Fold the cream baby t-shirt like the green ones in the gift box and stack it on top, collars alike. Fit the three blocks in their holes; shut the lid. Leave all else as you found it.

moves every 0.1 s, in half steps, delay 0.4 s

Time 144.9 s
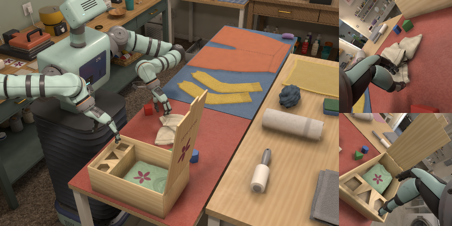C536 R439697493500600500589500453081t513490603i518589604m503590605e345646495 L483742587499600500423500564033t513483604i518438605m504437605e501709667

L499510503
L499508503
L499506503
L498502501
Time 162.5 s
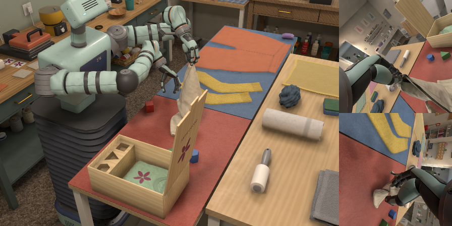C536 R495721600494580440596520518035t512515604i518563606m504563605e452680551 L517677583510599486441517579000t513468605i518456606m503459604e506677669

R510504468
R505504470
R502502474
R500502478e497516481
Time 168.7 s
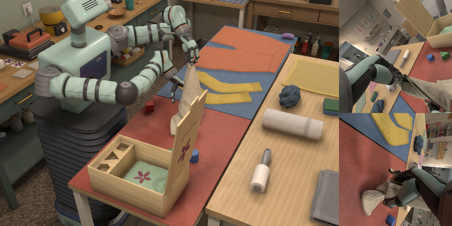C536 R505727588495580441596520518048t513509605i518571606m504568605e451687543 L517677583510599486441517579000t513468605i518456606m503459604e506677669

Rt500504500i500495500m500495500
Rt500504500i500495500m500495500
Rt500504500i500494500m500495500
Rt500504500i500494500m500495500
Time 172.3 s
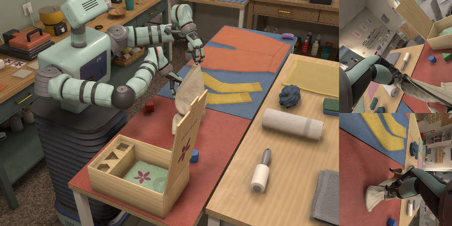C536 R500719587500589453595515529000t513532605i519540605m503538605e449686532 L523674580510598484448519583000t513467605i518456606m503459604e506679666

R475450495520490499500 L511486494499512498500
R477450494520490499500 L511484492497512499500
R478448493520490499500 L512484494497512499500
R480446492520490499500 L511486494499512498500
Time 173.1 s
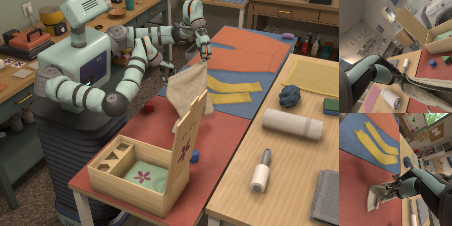C536 R492700585508598481589502546000t513533605i519540605m503538605e444684519 L529669577507598480463521590000t513467605i518456606m503459604e507679661

R487446493517490498500 L509486495499510498500
R487446493517490498500 L507486496499510498500
R490448494517490498500 L505486497497510499500
R493450495517492498500 L507486496497508499500
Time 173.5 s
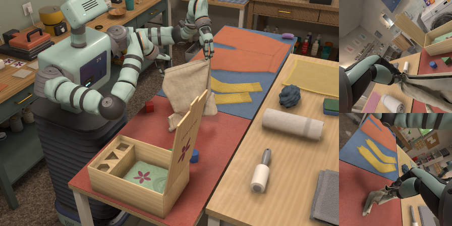C536 R489688584509599496584494553000t513533605i519540605m503538605e442683515 L532667576506597478471523593000t513467605i518456606m503459604e507679658

R495452494515492499500 L507488496499508498500
R495454494515492499500e501502502 L505490497500508500500
R496458493513492500500e502504504 L505490497500508500500
R497462495512492498500 L504488498499508498500
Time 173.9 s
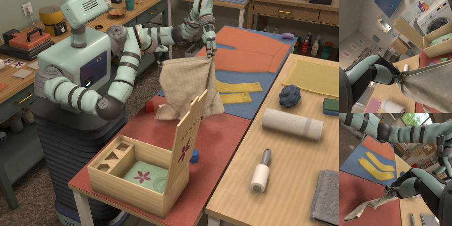C536 R487677584511599509580486558000t513533605i519540605m503538605e440682513 L535664575505597476478525594000t512467605i518456606m503459604e507678656

R498464496511494499500 L504490498499506498500
R498466496509496500500 L504492498497504499500
R498470496509496500500 L502492499497504499500
R498476496508496498500 L502492499500504500500
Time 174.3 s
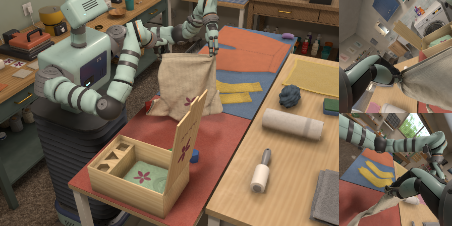C536 R487668583511597520577479561000t513533605i519540605m503538605e440681513 L536663575504597475484525596000t513467605i518456606m503459604e506676653

R496484497
hold
R496496500
hold
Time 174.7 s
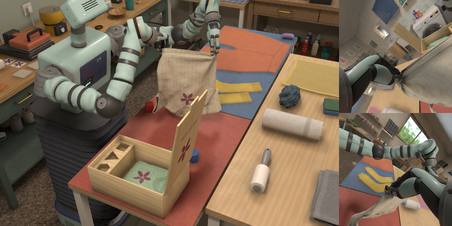C536 R488662582510596527574475562000t513533605i519540605m503538605e440680513 L538662574503597474487526596000t513467605i518456606m503459604e506675652

hold
hold
hold
L495496498
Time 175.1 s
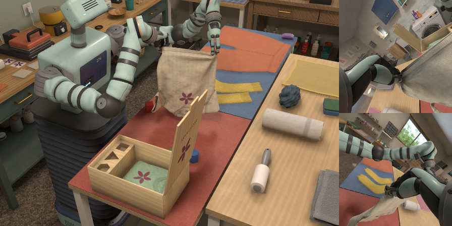C536 R487662582510596527574475562000t513533605i519540605m503538605e440679513 L538662574503597474488526596000t513467605i518456606m503459604e506675652

hold
hold
hold
hold
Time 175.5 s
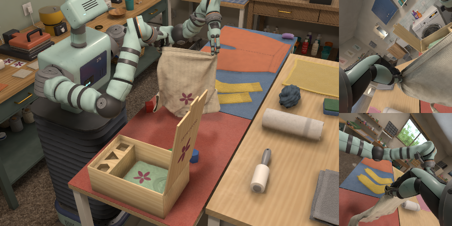C536 R488662582510596527574475562000t513533605i519540605m503538605e440679513 L537662574503597474487526596000t512467605i518456606m503459604e506675652

hold
hold
hold
hold
hold
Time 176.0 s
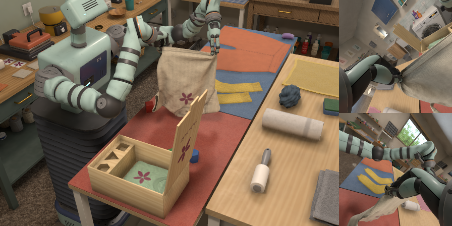C536 R488662582510596527574475562000t513533605i519540605m503538605e440679513 L537662574503597474487526596000t512467605i518456606m503459604e506675652

hold
R494496492500498500500 L494498501
R490496485500496500500 L492498502499498498500
R487498480499494498500 L490496503500496500500
R486498478499494498500 L489496506500494500500
R485496476499494498500 L488496506502494499500
R484496474499494498500e492514489 L485496506502494499500
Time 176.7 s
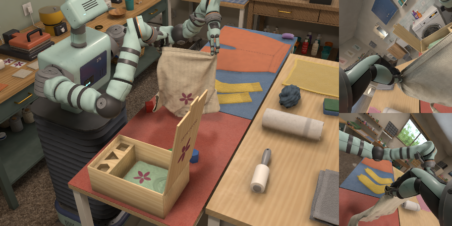C536 R487662581510596527574475563000t513533605i519540605m503538605e440679512 L537662574503597474487526596000t512467605i518456606m503459604e506676652

R484498474499494498500 L483496507500492500500
R483498473499492498500 L484498508501492502500
R483496473499492498500 L482498509503494501500
R482496471499492498500 L478498509502494499500
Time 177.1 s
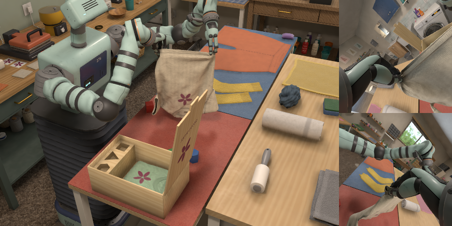C536 R485662576510596527570474566000t512533605i519540605m503538605e437681509 L535662575505597475483525595000t512467605i518456606m503459604e506676655

R480498470499492498500 L473498509500492500500
R481500472496492497500 L472498510500492500500
R481500472496492497500 L472498510501492502500
R481500472499492498500 L470500511501492502500
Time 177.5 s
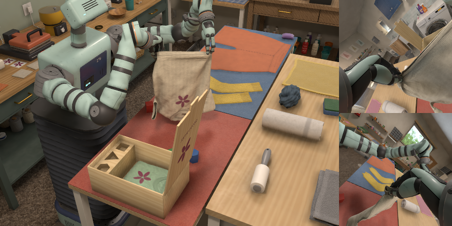C536 R482662570510596527566473570000t512533605i519539605m503538605e434683505 L532662577506597476478524594000t512467605i518456606m503459604e507676658

R482500471499490498500 L467500510502492499500e499504512
R482500471499490498500 L467500510502492499500
R483502473499492498500e489512492 L465502511501492502500
R483502475496492497500e490512494 L464502512501490502500
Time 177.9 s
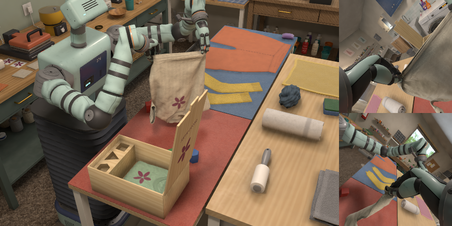C536 R478662563510596526561474574000t512533605i519539605m503538605e431684501 L526662579507597477472524593000t512467605i518456606m503459604e506676663

R483502477496492497500 L463502511503492501500
R483504477499492498500 L463504511503492501500
R483504477499492498500 L463504511500492500500
R484504479499492498500 L462504509500492500500
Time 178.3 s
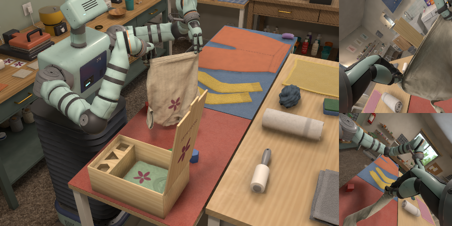C536 R475663557510596526556473579000t512533605i519539605m503538605e428686498 L519663582508597478465523591000t512467605i518456606m503459604e506675667

R485504481499492498500 L462504509503492501500
R485506481497492499500 L462504509503494501500
R486506482497494499500 L462506509501494502500
R488506486499494498500 L463506508500494500500e499496503
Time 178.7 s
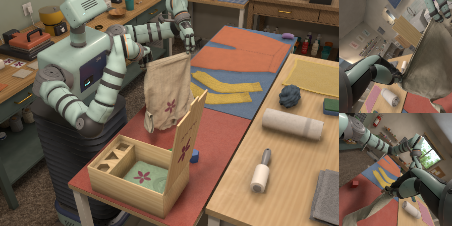C536 R472665552510596525550473582000t512533605i519539605m503538605e425688496 L511665584510597479459523588000t512467605i518456606m503459604e505673671

R488506486498494496500 L467506506500494500500
R491506487499494498500 L469506505501494502500
R490504489499494498500 L470504507
R490506489499496498500 L470504507502496499500
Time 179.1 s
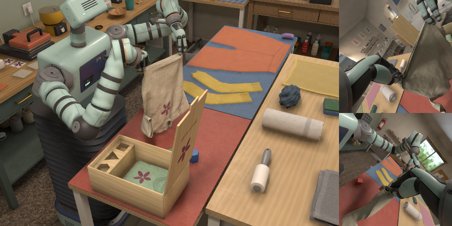C536 R469667548510596525545474585000t512533605i519539605m503538606e422690494 L503666585510598480454522586000t512467605i518456606m503459604e504670673

R491506491499496498500 L473504505502494499500
R492504493497496499500 L475504504
R492504493498496501500 L479504504501498502500
R493502495500496500500 L481504503501498502500
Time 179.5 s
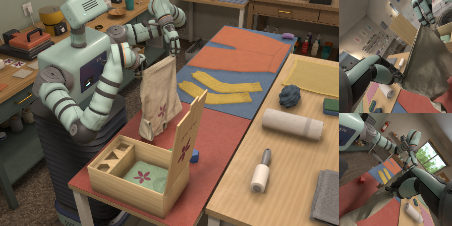C536 R468669545510596524541474587000t512533605i519539605m503539606e420692492 L497668586510598481451522585000t512467605i518456606m503459604e504668674

R496500497 L488500502500498500500
hold
hold
hold
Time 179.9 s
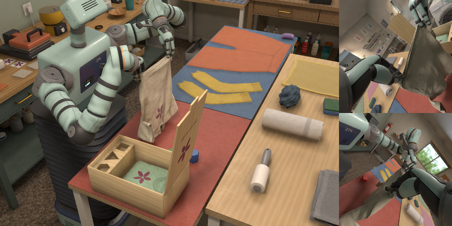C536 R466670543510597524538474589000t512534605i518539605m503539606e419693492 L492670587511598482449521583000t512467605i518456606m503459604e503666674

hold
hold
hold
hold
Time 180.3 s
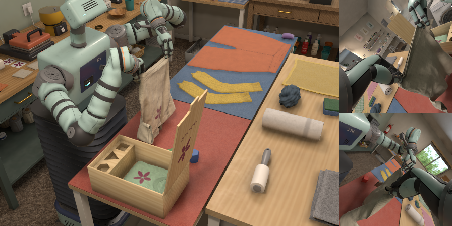C536 R466671543510597524537474589000t512534605i518539605m503539606e419693492 L491670587511598482448521583000t512467605i518456606m503459604e503665674

hold
hold
hold
hold
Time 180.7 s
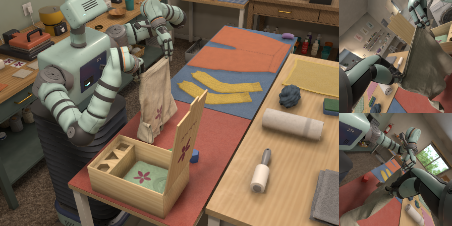C536 R466671543510597524538474589000t512534605i518539605m503539606e419693492 L491670587511598482448521583000t512467605i518456606m503459604e503665674

hold
hold
hold
hold
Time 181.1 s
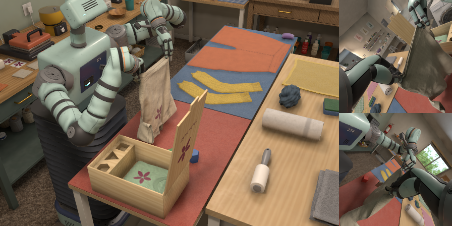C536 R466671543510597524538474589000t512534605i518539605m503539606e419693492 L491670587511598482448521583000t512467605i518456606m503459604e503665674

hold
hold
hold
hold
hold
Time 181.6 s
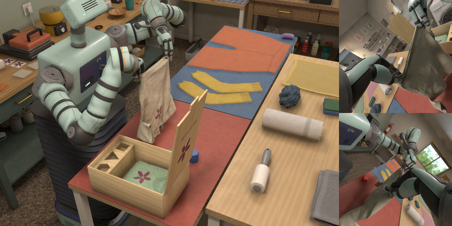C536 R466671543510597524538474589000t512534605i518539605m503539606e419693492 L491670587511598482448521583000t512467605i518456606m503459604e503665674

hold
hold
R500504500 L501506502
R504510498497498499500 L501514502503498501500
